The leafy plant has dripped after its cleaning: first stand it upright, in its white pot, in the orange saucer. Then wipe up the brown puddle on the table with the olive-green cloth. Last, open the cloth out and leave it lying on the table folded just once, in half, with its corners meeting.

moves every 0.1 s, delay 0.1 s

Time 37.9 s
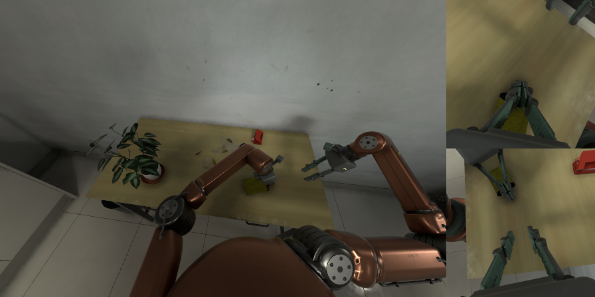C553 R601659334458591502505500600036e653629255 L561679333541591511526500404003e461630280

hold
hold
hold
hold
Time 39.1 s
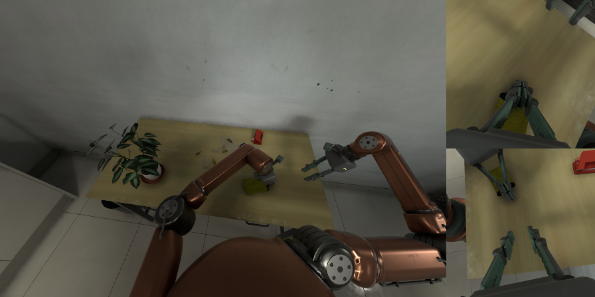C553 R601659334458591502505500600036e653629255 L561679333541591511526500404003e461630280

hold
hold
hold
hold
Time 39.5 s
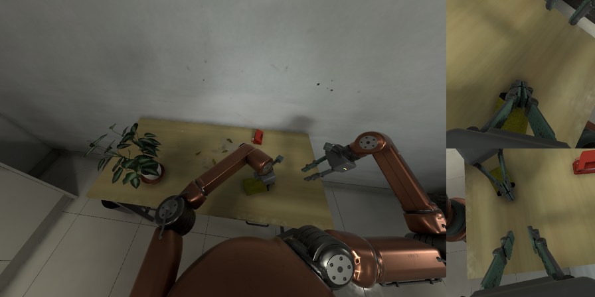C553 R601659334458591502505500600036e653629255 L561679333541591511526500404003e461630280

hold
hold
L498492500
L497480499501500502500
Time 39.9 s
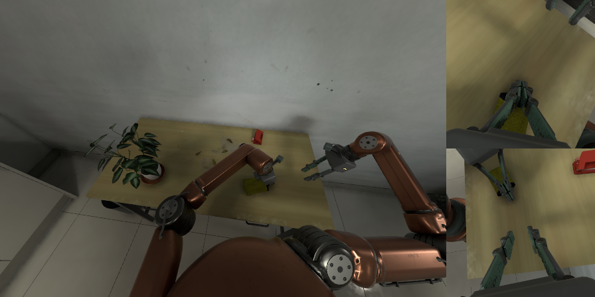C553 R601659334458591502505500600036e653629255 L561679333541591511526500404003e461630280

L496462499502500502500
L494450497503501503500
L487444497503501504500
L481444496503501504500e489467503
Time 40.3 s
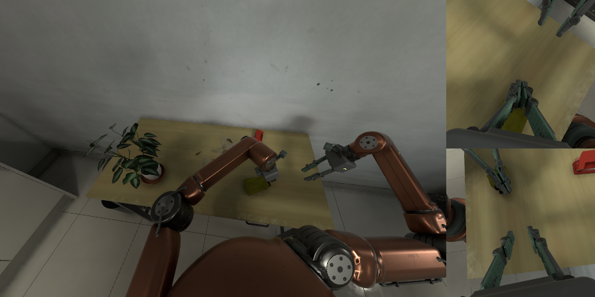C553 R601659334457590502505500600036e653629255 L560666333538591513526503403003e460623281

L473447495503501504500e482471502
L466451493503501504500e476474501
L457458492503501504500
R499499500 L451465491503501504500
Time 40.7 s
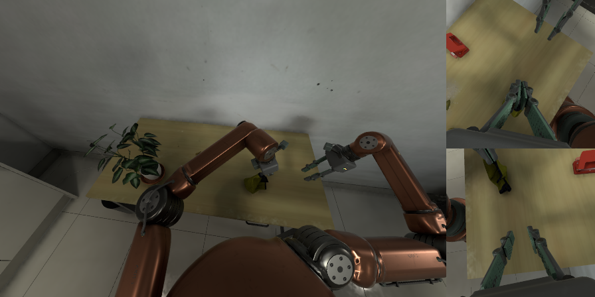C553 R601659334457590502505500600036e653629255 L550647330534593517524509403003e454612282

R495500500500499500500 L446475491502500504500
R489501501 L443483490502500504500
R482502501500498500500 L441493490502501504500
R476501502500498500500 L439500490502501504500
